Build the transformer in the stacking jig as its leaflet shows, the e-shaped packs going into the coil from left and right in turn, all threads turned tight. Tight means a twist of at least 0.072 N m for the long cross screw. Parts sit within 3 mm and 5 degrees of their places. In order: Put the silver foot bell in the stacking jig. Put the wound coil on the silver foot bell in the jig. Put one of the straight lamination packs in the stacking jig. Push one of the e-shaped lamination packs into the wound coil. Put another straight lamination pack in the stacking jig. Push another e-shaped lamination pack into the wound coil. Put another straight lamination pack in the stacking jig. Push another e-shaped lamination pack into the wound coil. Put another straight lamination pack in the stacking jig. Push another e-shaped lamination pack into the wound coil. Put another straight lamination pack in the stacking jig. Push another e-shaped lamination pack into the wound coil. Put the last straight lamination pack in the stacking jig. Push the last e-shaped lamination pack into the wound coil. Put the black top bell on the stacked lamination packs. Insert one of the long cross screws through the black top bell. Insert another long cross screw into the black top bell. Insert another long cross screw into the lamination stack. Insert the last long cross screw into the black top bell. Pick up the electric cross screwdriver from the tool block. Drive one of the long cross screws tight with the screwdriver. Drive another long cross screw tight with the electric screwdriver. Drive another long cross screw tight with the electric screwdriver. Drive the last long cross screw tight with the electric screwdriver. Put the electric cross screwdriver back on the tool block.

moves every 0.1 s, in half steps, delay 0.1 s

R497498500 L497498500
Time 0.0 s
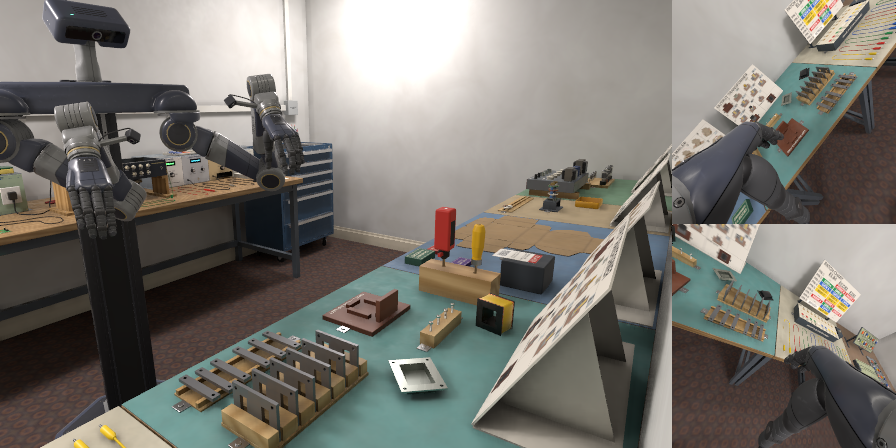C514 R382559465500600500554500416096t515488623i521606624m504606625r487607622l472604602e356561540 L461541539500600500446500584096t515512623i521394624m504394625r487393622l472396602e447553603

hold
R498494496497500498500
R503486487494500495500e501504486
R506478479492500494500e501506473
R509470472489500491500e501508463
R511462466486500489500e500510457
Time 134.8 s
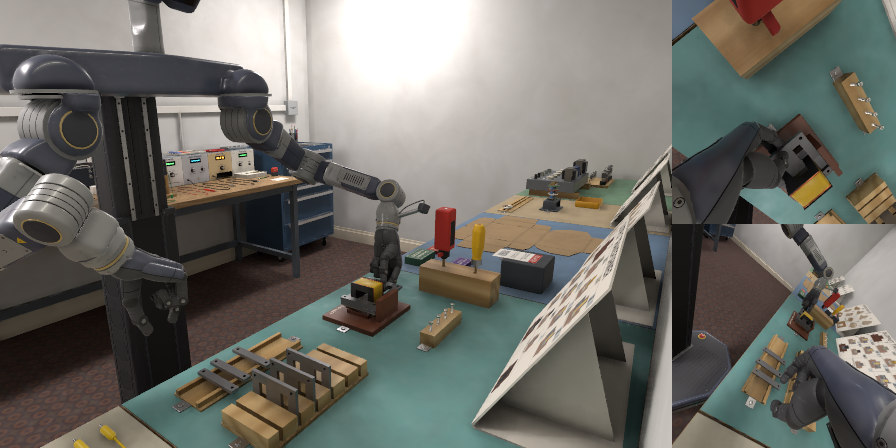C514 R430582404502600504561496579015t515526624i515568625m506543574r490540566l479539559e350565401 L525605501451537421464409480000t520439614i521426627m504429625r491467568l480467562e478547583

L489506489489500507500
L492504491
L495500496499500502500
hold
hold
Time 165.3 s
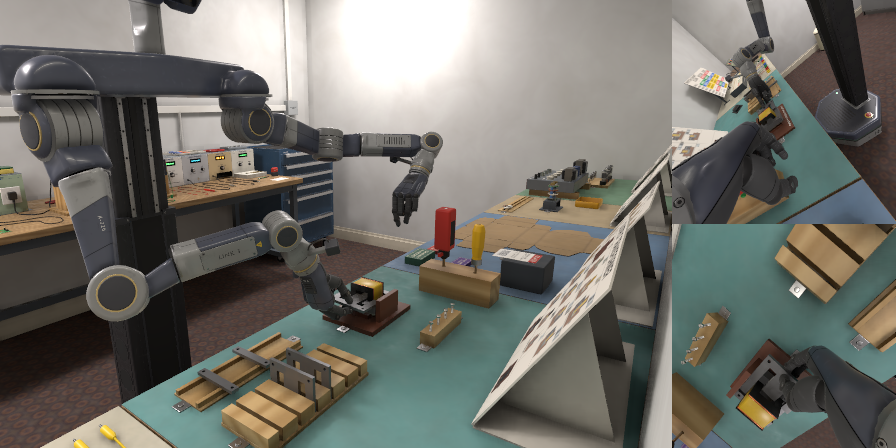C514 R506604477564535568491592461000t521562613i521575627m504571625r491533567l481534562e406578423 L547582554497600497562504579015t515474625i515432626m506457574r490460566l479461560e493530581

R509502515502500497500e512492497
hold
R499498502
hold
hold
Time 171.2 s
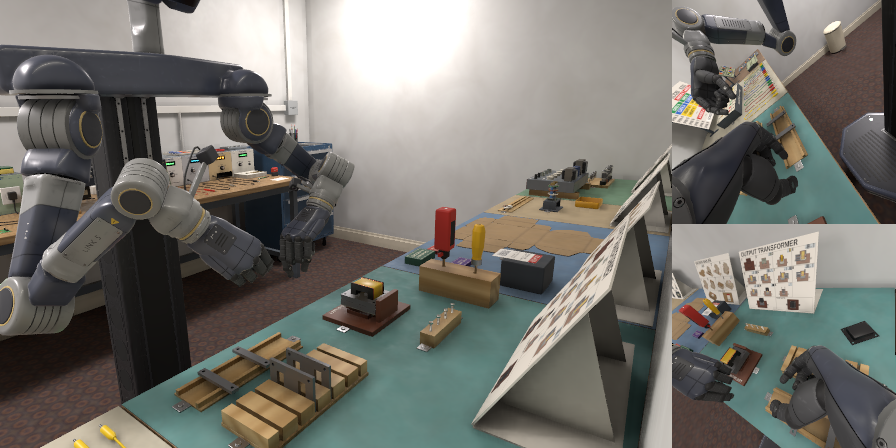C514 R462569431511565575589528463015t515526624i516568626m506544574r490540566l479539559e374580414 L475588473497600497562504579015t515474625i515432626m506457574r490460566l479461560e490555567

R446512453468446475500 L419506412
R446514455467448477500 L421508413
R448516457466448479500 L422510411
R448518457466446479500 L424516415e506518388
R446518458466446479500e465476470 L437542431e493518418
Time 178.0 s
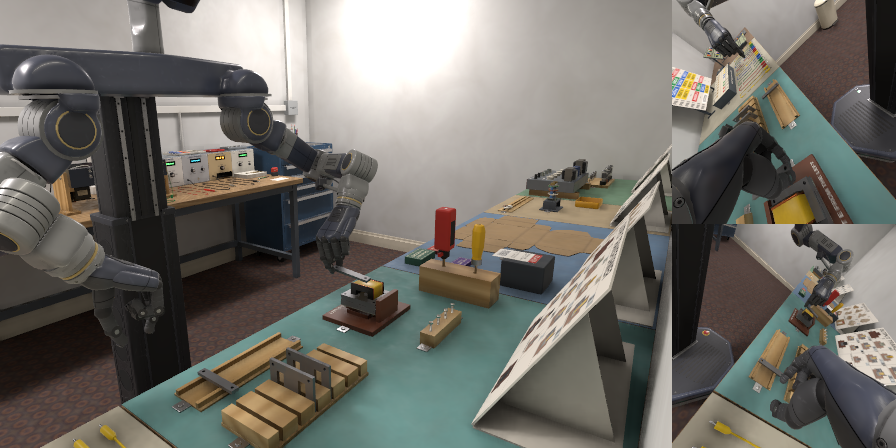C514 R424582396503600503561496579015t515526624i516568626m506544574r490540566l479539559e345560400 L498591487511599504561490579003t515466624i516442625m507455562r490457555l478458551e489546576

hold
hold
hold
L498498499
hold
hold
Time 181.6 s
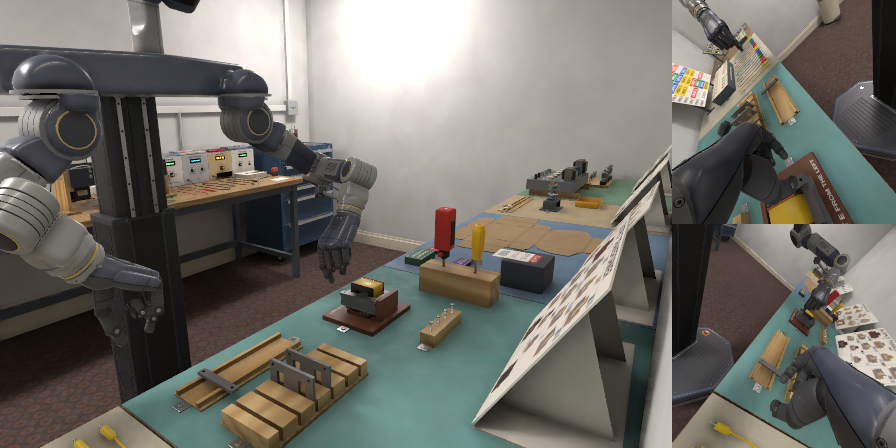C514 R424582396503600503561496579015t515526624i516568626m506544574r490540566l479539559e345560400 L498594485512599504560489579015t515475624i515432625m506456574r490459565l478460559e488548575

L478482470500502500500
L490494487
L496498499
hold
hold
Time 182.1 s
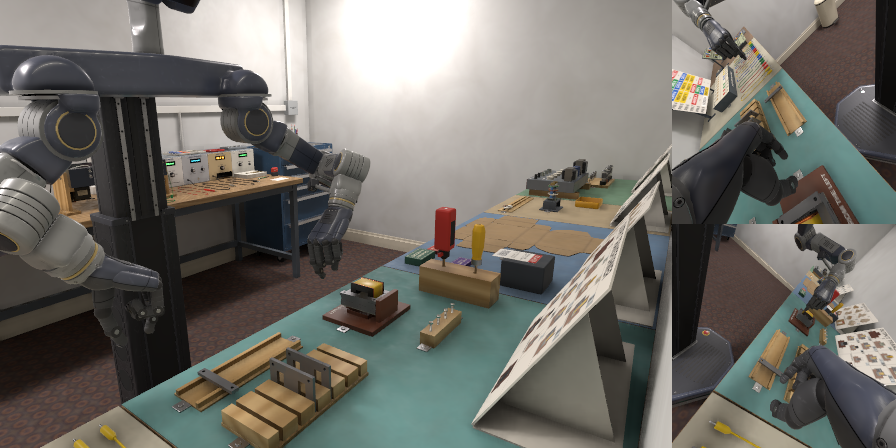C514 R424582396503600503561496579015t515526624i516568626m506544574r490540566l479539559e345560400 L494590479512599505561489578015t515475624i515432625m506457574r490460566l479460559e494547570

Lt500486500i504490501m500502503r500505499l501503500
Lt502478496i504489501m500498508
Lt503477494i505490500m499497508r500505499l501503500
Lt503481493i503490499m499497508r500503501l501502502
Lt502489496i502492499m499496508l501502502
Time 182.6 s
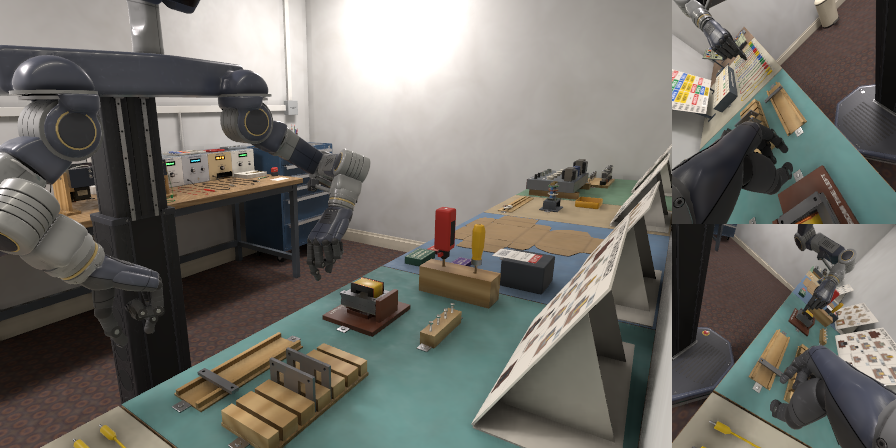C514 R424582396503600503561496579015t515526624i516568626m506544574r490540566l479539559e345560400 L494590479512599504561489578000t517452620i520421626m505455582r490465566l480464559e494547570

Li500494500m500495508l502502502
Lm500495508l501501502
Lm500494508
Lm500493507l501500501
Lm500493507
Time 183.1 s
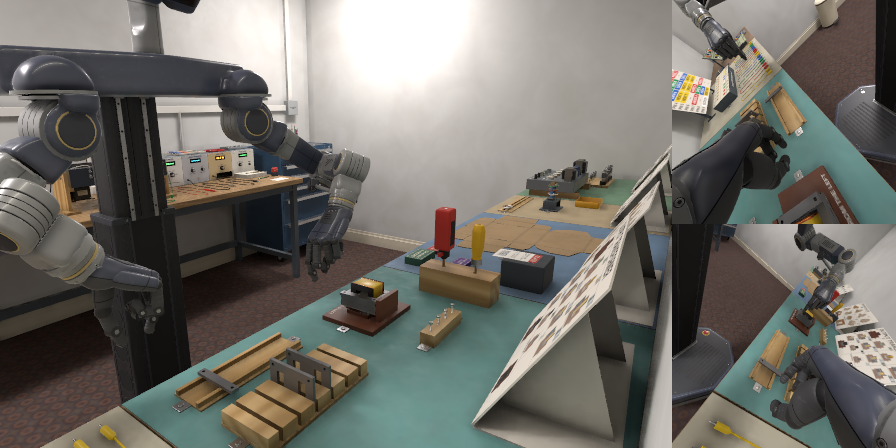C514 R424582396503600503561496579015t515526624i516568626m506544574r490540566l479539559e345560400 L494590479512599504561489578000t519444617i521413626m505446597r491467567l480466562e494547570

Lm500492507
Lm500492506
L498500499m499491506
L498500480496500505500m499491505
L496498456490500510500m500494505
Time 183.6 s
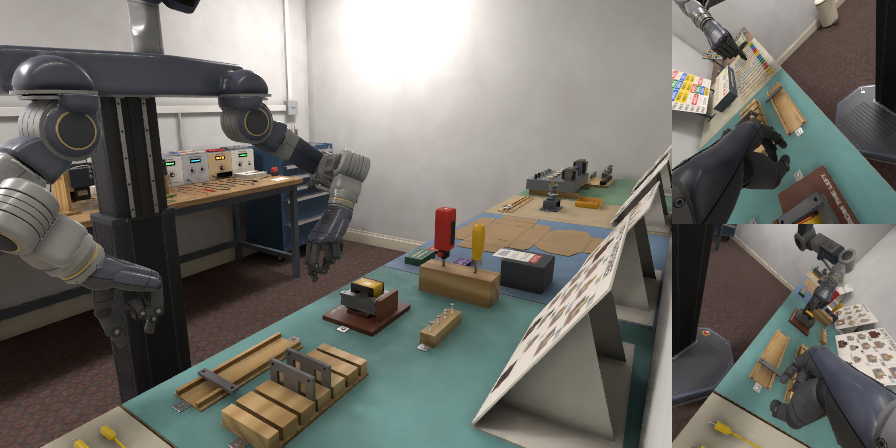C514 R424582396503600503561496579015t515526624i516568626m506544574r490540566l479539559e345560400 L494590479512599504561490578005t519444617i521413626m505434606r491467567l480466562e494547570

L494498429485500513500m500496504
L492500413482500516500m500497504
L492500403480500520500m500497504e522526433
L490500399478500521500m500497503
L490500399478500518500m500497503
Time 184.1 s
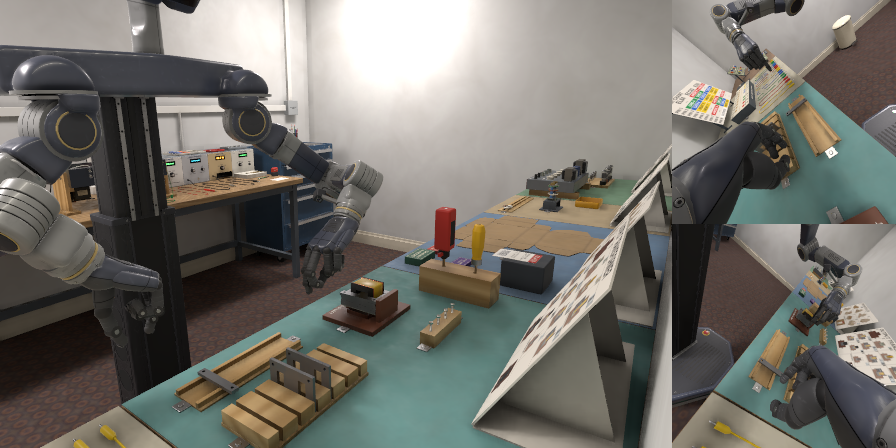C514 R424582396503600503561496579015t515526624i516568626m506544574r490540566l479539559e345560400 L492590453494599487561514578009t519444617i521413626m504427614r491467567l480466562e500555553

L490500399478500518500m500497503
L491500397477500520500m500497503e506520424
L492506400478500518500m500497503
L493520411483500515500m500497503
L492536425487500510500m500497503
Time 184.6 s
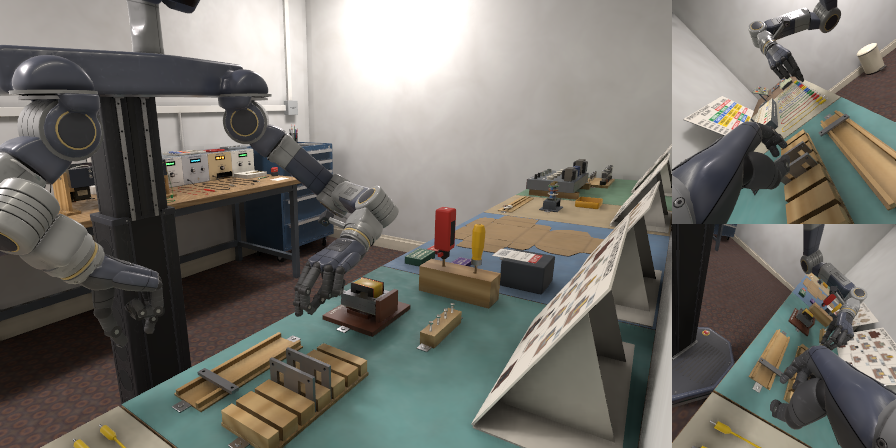C514 R424582396503600503561496579015t515526624i516568626m506544574r490540566l479539559e345560400 L489591428478593471558536573011t519444617i521413626m504422618r491467567l480466562e501560536

L495538451491500505500m500497503
L497532475m500497503
L499518492m500497503
Lm500496502
L499500502m500496502
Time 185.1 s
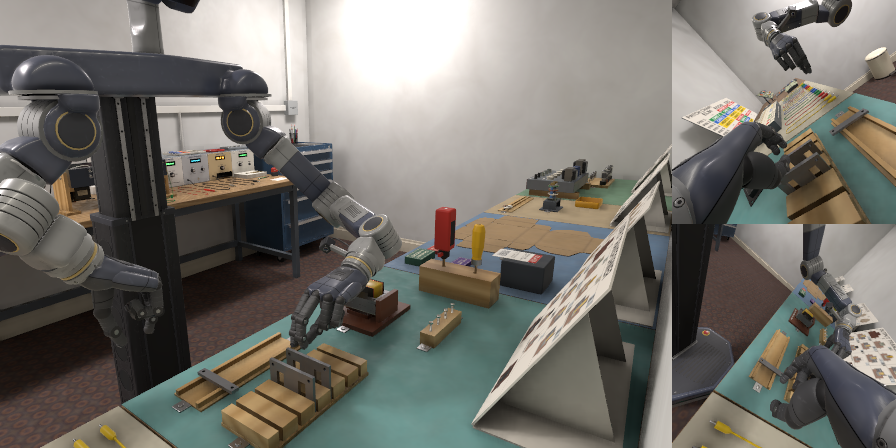C514 R424582396503600503561496579015t515526624i516568626m506544574r490540566l479539559e345560400 L488599417474591467556542571014t519444617i521413626m504417624r491467567l480466562e498564525

L499500502
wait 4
L500498503
hold
L500498503
hold
hold
L499512504
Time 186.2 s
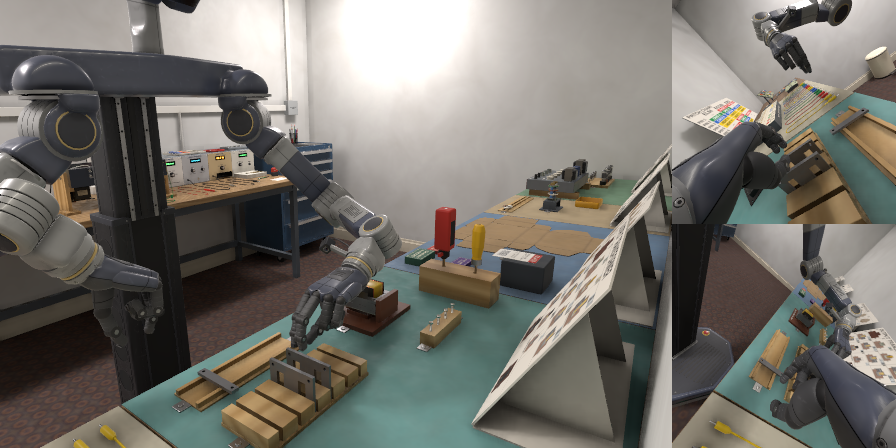C514 R424582396503600503561496579015t515526624i516568626m506544574r490540566l479539559e345560400 L489599417475591466556542571016t519444617i521413626m504413625r491467567l480466562e498564525

L499528504e495504496
L499536502502500501500e495504494
L500538500e492508491
L499534502e491508493
L499526502
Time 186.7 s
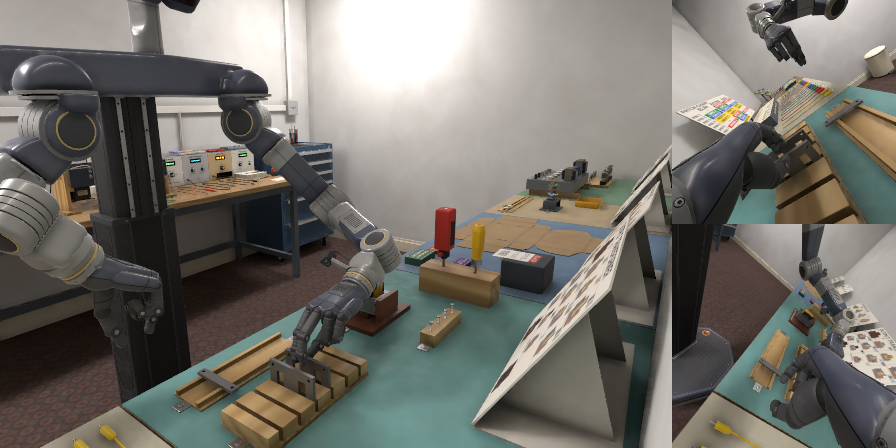C514 R424582396503600503561496579015t515526624i516568626m506544574r490540566l479539559e345560400 L489608418474591467556542572016t519444617i521413626m504413625r491467567l480466562e496566524

L499514502
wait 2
Lt499499500
Lt500499500i500507500m500507500
Li501511501m500510501
Lt503489492i501510501m500510500
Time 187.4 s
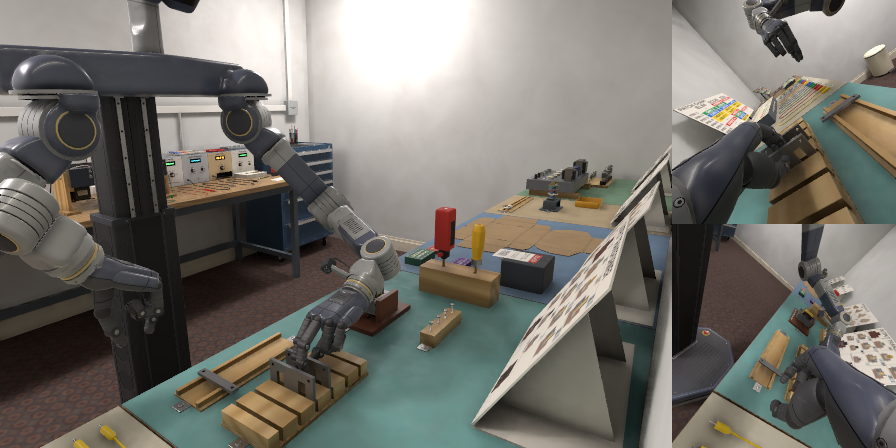C514 R424582396503600503561496579015t515526624i516568626m506544574r490540566l479539559e345560400 L489610418474591467556542572014t518444617i521415626m504415625r491467567l480466562e496566523

Lt504486489i500510500m500508500
Lt504486488i500511499
Lt503486487i499512499m500504500
L496498502t503485487m499506499
Lt502484486m499508498
Lt503483486m499509498
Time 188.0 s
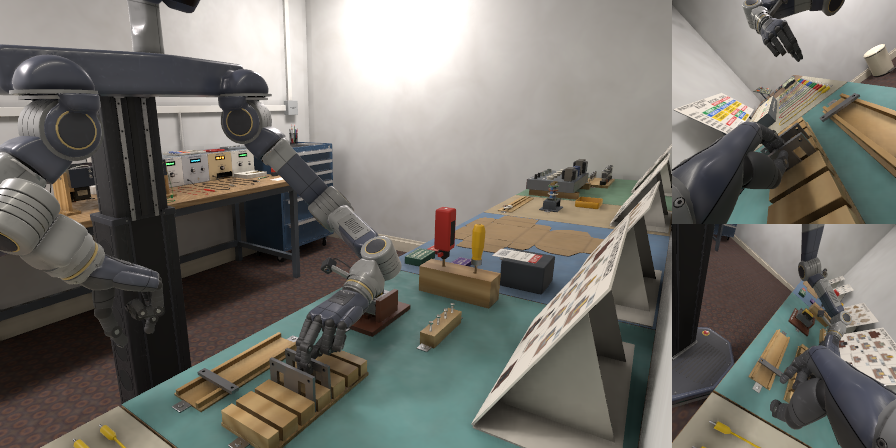C514 R424582396503600503561496579015t515526624i516568626m506544574r490540566l479539559e345560400 L489611418474591467556542572000t520438613i521426627m504426626r491467567l480466562e496566524

Lt503483486m500510497
Li500511498m501510496
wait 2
L499476502
L499452502
L500434500
L500422503500498500500e525476510
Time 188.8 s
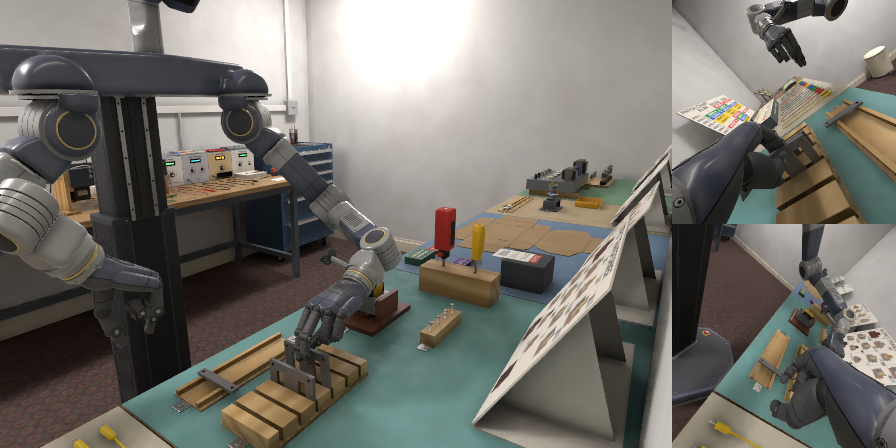C514 R424582396503600503561496579015t515526624i516568626m506544574r490540566l479539559e345560400 L489604418474591467556542572000t520438613i522426626m504427625r491467567l480466562e497565524

L501406511504492501500e532466520
L506398522510482500500e535460530
L509418540521466499500e532456547
L513446555531454499500e530452556
L515464562536448500500
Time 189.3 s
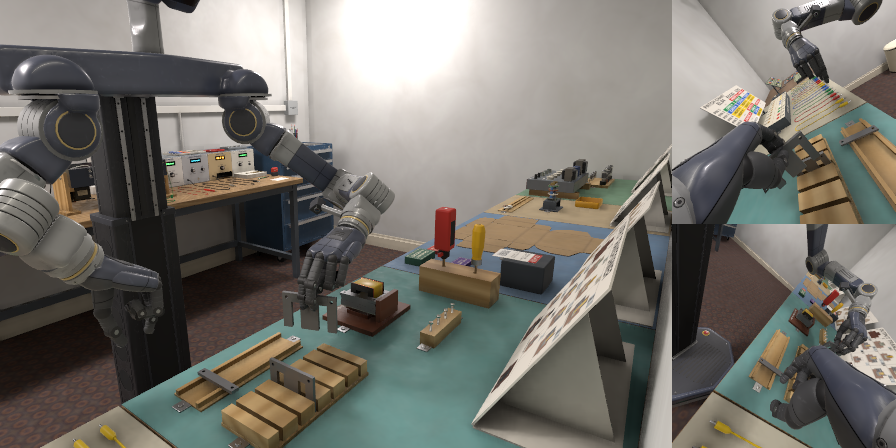C514 R424582396503600503561496579015t515526624i516568626m506544574r490540566l479539559e345560400 L490582424481595474542531585000t521438613i521425626m504428624r491467567l480466562e505556532

L517474563536446500500
L518480562537444501500
L517482559536444505500
L519484560534444509500
L521486562533444510500e515460514
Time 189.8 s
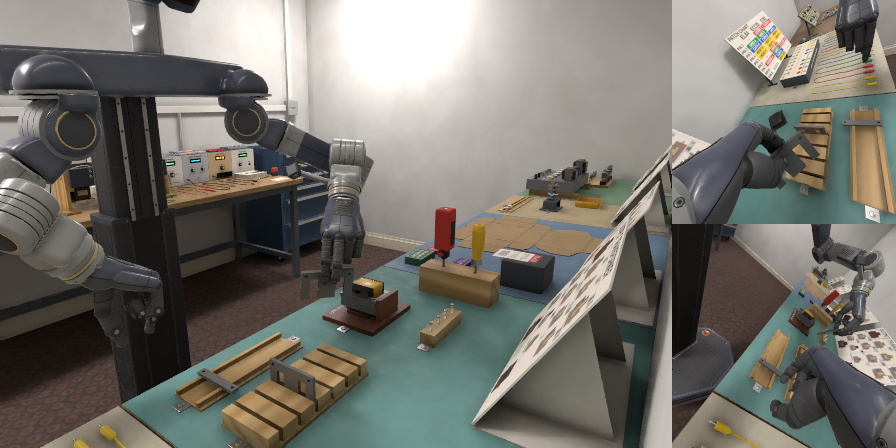C514 R424582396503600503561496579015t515526624i516568626m506544574r490540566l479539559e345560400 L496576443485599502488496599000t521438613i521425626m504428624r491467567l480466562e511541544

L523486561532444515500e513462513
L525488560529444518500e507470513
L525492560527444521500e502480517
L525494560523444523500e497486523
L526496561522444524500e494492528
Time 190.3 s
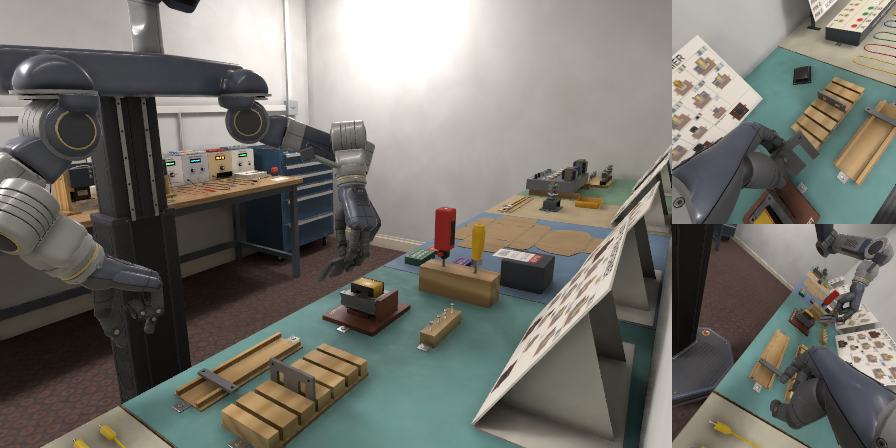C514 R424582396503600503561496579015t515526624i516568626m506544574r490540566l479539559e345560400 L502574460464592514444466575000t521438613i521425626m504428624r491467567l480466562e512534550

L529496563519444525500e487498536
L531500565515444527500e481502544
L531502565510442526500
L532504566508442526500
L534506567505442526500
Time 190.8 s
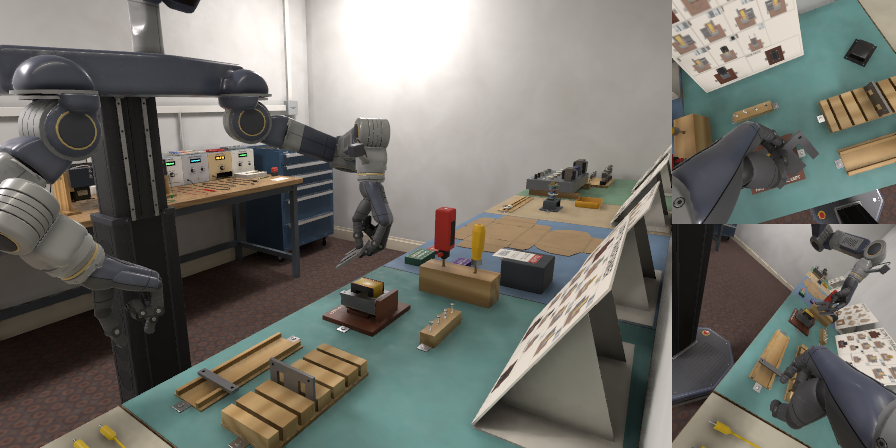C514 R424582396503600503561496579015t515526624i516568626m506544574r490540566l479539559e345560400 L509574475440580500426444537000t521438613i521425626m504428624r491467567l480466562e508535559

L534510570502442527500
L535512573500442526500e451518553
L537514577499442524500e445518554
L539518583496440522500e439522549
L542522589495440519500e432526546
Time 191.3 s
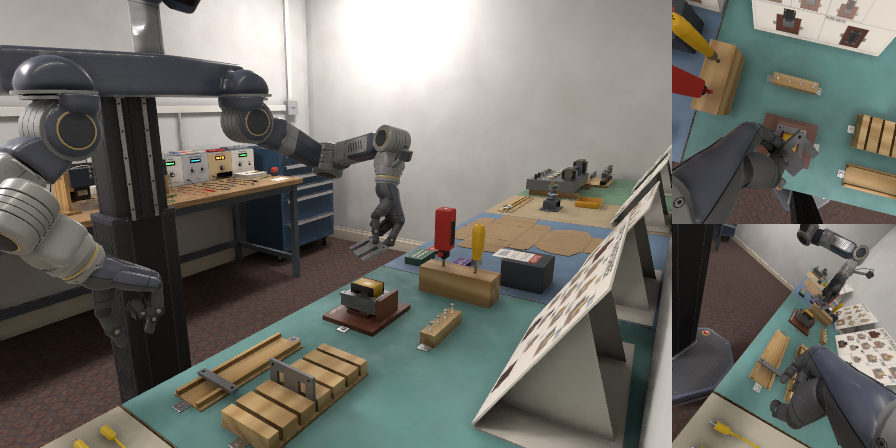C514 R424582396503600503561496579015t515526624i516568626m506544574r490540566l479539559e345560400 L520577495433562459435425493000t521438613i521425626m504428624r491467567l480466562e491543577

L543528592495440516500e431526537
L536540581495444514500e434530527
L525554562494454511500e443532514
L508560529497472508500e462532501
L493560499500488503500e476530492
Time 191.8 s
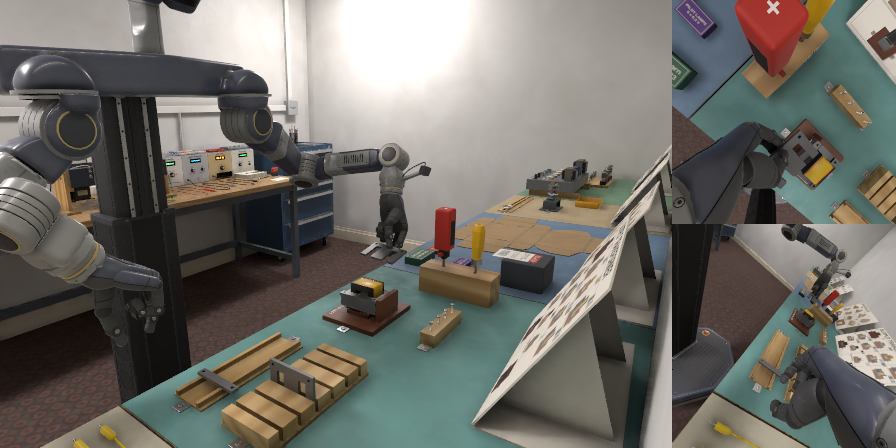C514 R424582396503600503561496579015t515526624i516568626m506544574r490540566l479539559e345560400 L529588512451552430453417472000t521437613i521424626m504428624r491467567l480466562e476549583

L488550486e486524489
L490536487e492516491
L492520494e495508496
L496508499
hold
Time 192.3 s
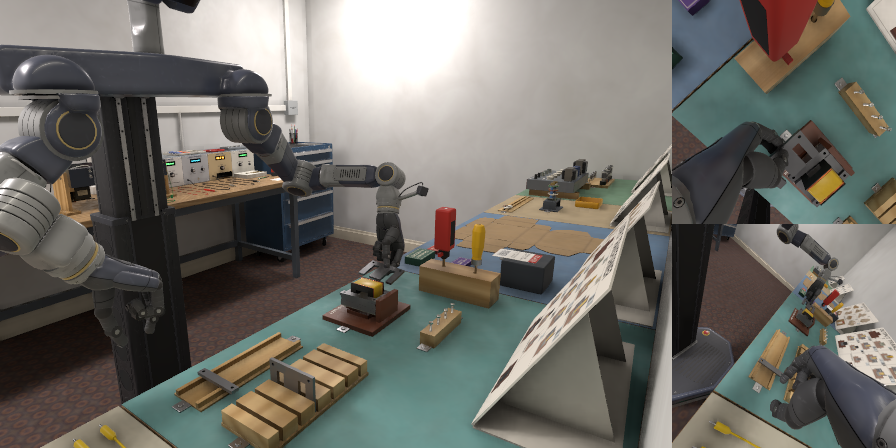C514 R424582396502600503561496579015t515526624i516568626m506544574r490540566l479539559e345560400 L527598510452552429454416470000t521437613i521424626m504428624r491467567l480466562e472555581

hold
hold
hold
L497498500
L497498498
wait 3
